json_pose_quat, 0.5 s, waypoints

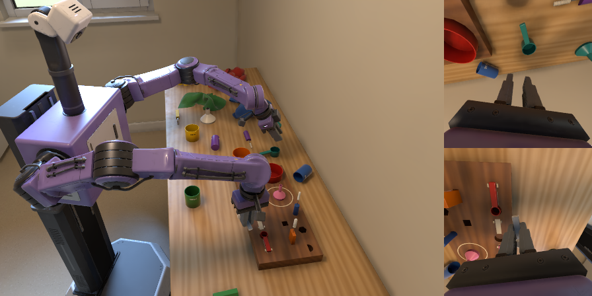R 604 -136 90, -6 5 -100, -87 -50 3, 12. L 682 254 134, 48 21 -85, -4 97 22, 23. Base. Camera 634 -765 844, -13 78 -61, 99 16 0
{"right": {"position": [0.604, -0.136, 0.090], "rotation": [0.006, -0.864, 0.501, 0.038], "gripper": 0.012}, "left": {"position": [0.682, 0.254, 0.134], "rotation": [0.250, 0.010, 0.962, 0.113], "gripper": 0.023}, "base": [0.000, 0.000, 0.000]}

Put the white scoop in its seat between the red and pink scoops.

{"right": {"position": [0.643, -0.092, 0.071], "rotation": [0.002, -0.811, 0.585, 0.000], "gripper": 0.000}}
